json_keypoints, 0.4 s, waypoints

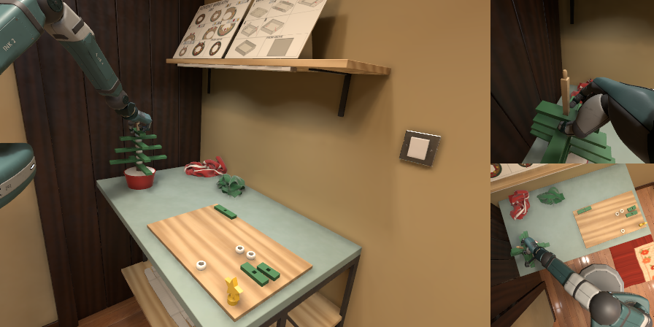R 397 596 263, -19 61 -77, 96 29 0, 21, tips 15 21 124, 15 72 125, 6 43 74. Base. Camera 413 -659 520, 35 88 -30, 93 -35 8
{"arm": {"points": [419.4, 522.5, 355.4, 376.9, 589.6, 263.1, 416.5, 601.8, 263.0], "thumb": [15.2, 21.3, 124.4], "index": [15.4, 72.2, 125.0], "middle": [5.8, 43.2, 73.6]}, "base": [0.0, 0.0, 0.000]}

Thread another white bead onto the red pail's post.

{"arm": {"points": [431.6, 448.1, 369.9, 394.3, 518.3, 277.5, 436.0, 527.3, 277.4], "thumb": [15.2, 20.5, 124.2], "index": [15.3, 73.1, 124.9], "middle": [5.7, 43.4, 73.9]}}
